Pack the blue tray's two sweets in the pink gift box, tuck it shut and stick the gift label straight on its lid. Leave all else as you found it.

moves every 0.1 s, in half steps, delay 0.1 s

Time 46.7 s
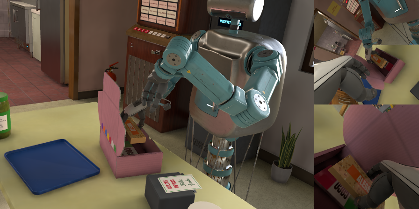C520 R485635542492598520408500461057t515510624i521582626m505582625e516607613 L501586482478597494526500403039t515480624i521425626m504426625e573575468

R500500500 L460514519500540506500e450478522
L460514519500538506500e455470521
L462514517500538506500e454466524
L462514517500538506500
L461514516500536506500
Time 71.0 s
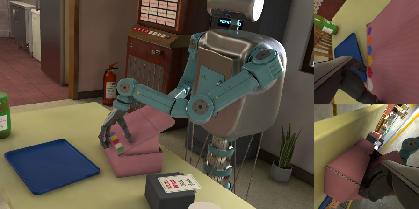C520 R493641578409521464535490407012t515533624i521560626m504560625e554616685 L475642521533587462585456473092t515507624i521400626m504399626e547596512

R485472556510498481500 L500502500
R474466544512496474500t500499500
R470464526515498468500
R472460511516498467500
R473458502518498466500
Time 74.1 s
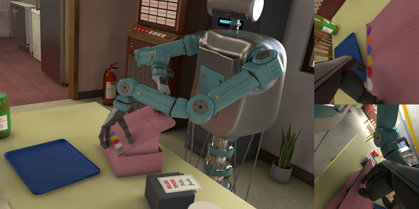C520 R511618557479597491538500408012t515533624i521559625m504560625e489581651 L475642521533587462585456473092t515506624i521400626m504399626e547596512

R529562509505500488500i500502500 L498498501499500498500t500501500
R525566510505500488500 L498498501499500496500
R522566510504500489500 L497498503498500494500
R519568510504500489500 L497498503498500491500
R518566508505500490500 L498496504498500491500e482476507
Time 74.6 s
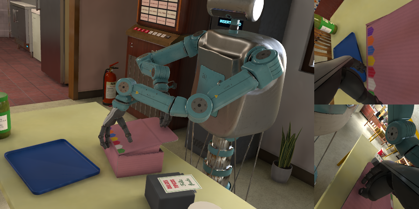C520 R519634559490599496538500408012t515533624i521561625m504560625e494590652 L474642522535585461584453473093t515507624i521400626m504399626e545595513

R514562507503500492500 L495496504498500491500
R511556504503500495500 L495496504498500491500
R510556505503500495500 L497498503498500491500e482476510
R504554505503500495500m500502501 L498498501496500493500
R500546503i500499500 L497498500498500494500
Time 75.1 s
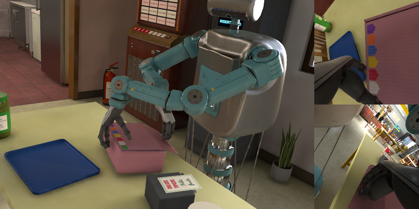C520 R523649561497600499538500408012t515533624i521561625m504559624e498597653 L474641523542581460580446474093t515507624i521400626m504399626e541589516

R496530501503500497500m500503502 Le492486499
R487502498 L497500500t500499500
R479474492m500504503
R472460490
R472460490
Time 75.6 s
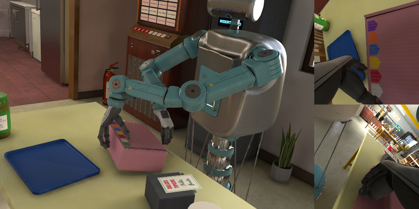C520 R522653561500600500539500408012t515533624i521560625m504559624e498597652 L474640523544580459579443475092t515507624i521400626m504399626e539586517

R470458487m500503501
R467458486498500501500
R467462486497500503500
R467468486497502505500
R467482486496500511500m500499499
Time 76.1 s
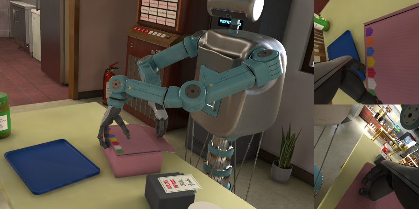C520 R514643558499600499539500408014t515533624i521560625m504563626e495592650 L474640523544580459579444475092t515506624i521400626m504399626e539586517

R467494486493500517500m500498499
R473502487495500515500m500498499
R479504492496500511500 Li500500499
R490502495497500505500 L503502500502500506500
L504504499503500513500
